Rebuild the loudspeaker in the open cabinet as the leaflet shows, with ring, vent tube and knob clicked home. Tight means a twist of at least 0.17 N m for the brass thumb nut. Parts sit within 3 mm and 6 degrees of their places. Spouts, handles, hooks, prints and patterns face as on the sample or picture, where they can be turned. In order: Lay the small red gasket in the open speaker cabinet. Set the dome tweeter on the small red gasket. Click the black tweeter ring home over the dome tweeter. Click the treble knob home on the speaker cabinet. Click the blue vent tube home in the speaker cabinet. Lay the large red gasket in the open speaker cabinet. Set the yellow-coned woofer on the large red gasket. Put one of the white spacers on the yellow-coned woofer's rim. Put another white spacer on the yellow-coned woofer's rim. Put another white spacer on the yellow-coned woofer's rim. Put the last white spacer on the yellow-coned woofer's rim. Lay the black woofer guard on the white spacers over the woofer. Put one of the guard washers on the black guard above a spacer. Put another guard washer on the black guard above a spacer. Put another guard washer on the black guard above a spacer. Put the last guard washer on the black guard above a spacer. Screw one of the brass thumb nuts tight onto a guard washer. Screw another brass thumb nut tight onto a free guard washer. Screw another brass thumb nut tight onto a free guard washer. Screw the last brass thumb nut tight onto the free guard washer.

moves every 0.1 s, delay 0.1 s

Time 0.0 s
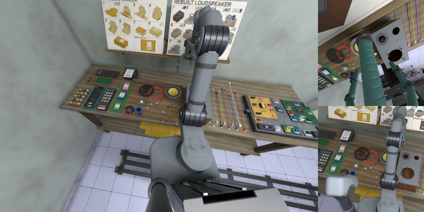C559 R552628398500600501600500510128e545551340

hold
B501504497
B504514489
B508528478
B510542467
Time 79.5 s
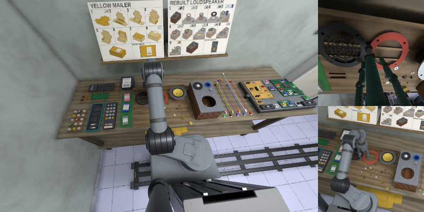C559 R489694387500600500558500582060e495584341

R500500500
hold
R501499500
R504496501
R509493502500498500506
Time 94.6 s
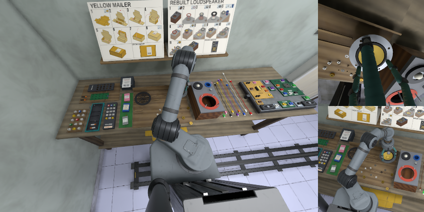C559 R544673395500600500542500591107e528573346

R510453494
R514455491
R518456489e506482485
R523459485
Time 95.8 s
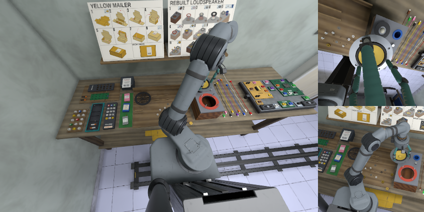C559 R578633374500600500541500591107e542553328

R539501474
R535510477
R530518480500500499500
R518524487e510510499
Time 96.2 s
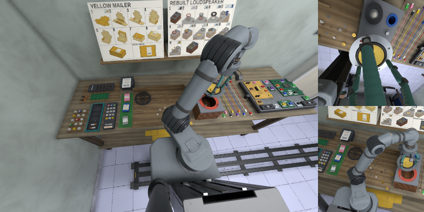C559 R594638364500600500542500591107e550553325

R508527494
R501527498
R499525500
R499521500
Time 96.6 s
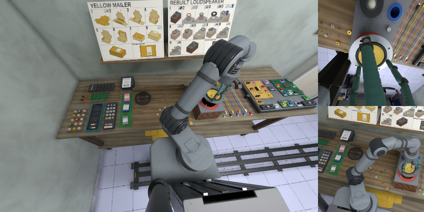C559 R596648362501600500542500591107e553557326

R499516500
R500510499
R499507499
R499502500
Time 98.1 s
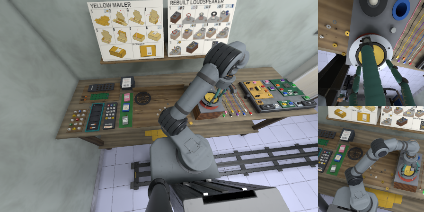C559 R596656362501600500542500591107e554560327

R500503499501502501500
R500504499
R500504499
R500504499
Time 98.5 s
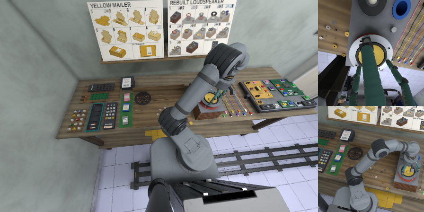C559 R596658362500600501543499590107e555560327

R500503500
R499503500
R499504500
R500504499
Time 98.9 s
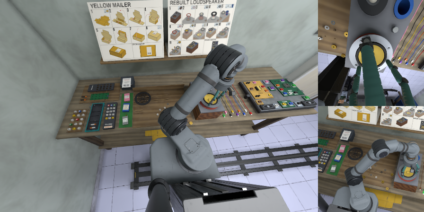C559 R596661362500600501543499590107e555561328

R500503499
R500503500
R499504500
R499504500
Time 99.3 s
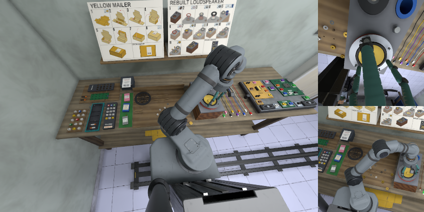C559 R596663362500600501543499590107e556562328

R500503499
R500503499
R500502500
hold
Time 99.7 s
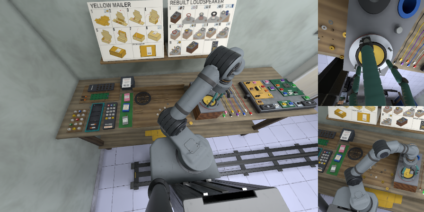C559 R596665362500600501543499590107e556563329

R500499500
hold
hold
R500501500500500500513
hold
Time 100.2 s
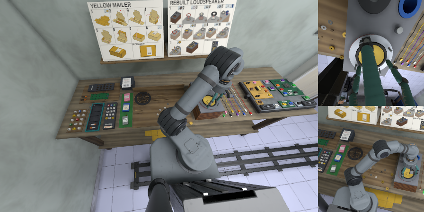C559 R596665362500600500543500590107e556563329

hold
hold
hold
hold
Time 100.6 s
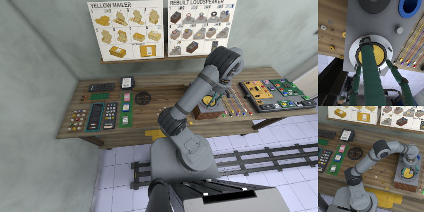C559 R596666362500600500543500590109e556563329

R500500500
hold
hold
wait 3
R500494500
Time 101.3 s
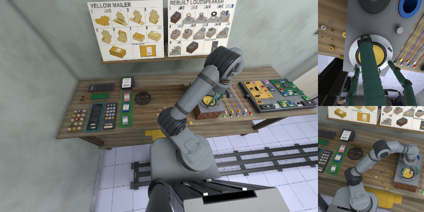C559 R596666362500600500543500590120e556563329

R499486499
R495473499500501500500
R488465497500503500460
R476467495500506500460
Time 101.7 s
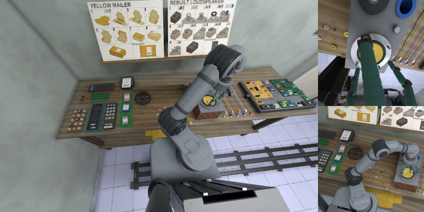C559 R594657362500600500544499590120e552558326

R464475492500508501460
R454488489499510501460
R449501488499512500460
R448512488499512500460
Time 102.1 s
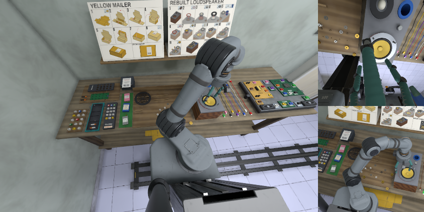C559 R578649358500600501556499583092e538552318

R449517488499511500460
R452522489499511501460e475501486
R454526489500511501460
R455529489500510500466
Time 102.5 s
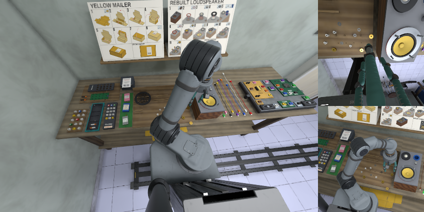C559 R557657353500600500569500572056e527552313

R457532490500510500500
R462536492500509500500
R466539492500508501500
R476537494500505501500
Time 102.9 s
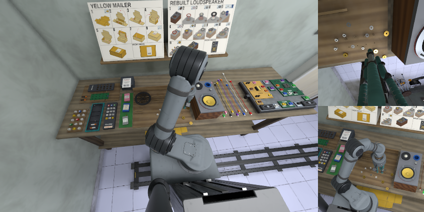C559 R539672349501600500579500562026e521556314

R485533496500503500500
R493524498500502500500
R497515499
R500506500
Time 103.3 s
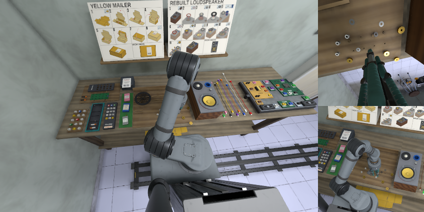C559 R533685347500600499582500558026e521561320

hold
hold
hold
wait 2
R501506500
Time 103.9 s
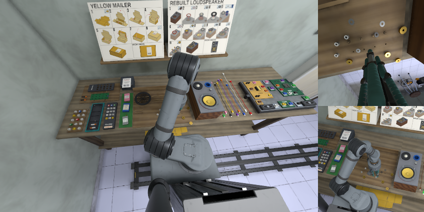C559 R533686347500600500581500558026e522562320

R501513500
R502517500
R501518500
R501515500
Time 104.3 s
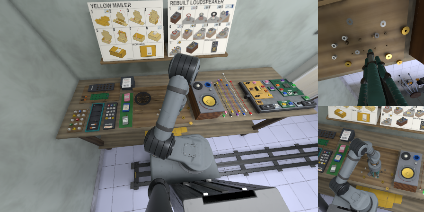C559 R534692347500600500581500558026e524566324

R500511500
R500506500
hold
hold
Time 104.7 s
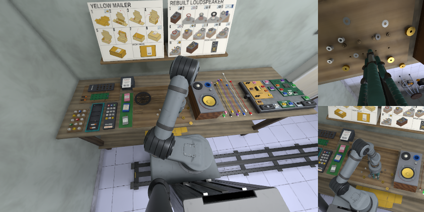C559 R534696347500600500581500558026e524568325

R500500499500500500481
hold
R500500500
hold
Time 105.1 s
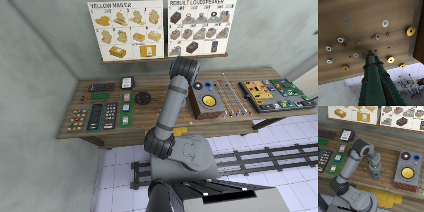C559 R534696347500600500581500558015e524568325

hold
hold
hold
hold
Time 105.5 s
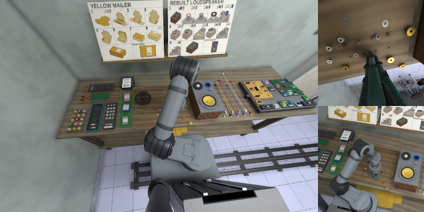C559 R534696347500600500581500558012e524568325

hold
hold
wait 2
R500494500
R501486501
